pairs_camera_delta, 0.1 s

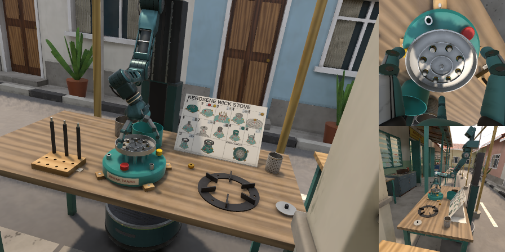R -216 51 1029, -12 93 36, -99 -11 -6, 148, tips 0 -87 150, 78 45 149, -78 45 149. Base. Camera 595, 12 -92 -36

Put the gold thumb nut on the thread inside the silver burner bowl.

position x=+3 y=-17 z=-7 rotation rx=-0.1 ry=+0.9 rz=+0.4 grip=-4 thumb thumb_x=+0 thumb_y=+6 thumb_z=+3 index index_x=-9 index_y=-5 index_z=+4 middle middle_x=+10 middle_y=-6 middle_z=+4 | base forward=+0 left=+0 turn_left=+0.0
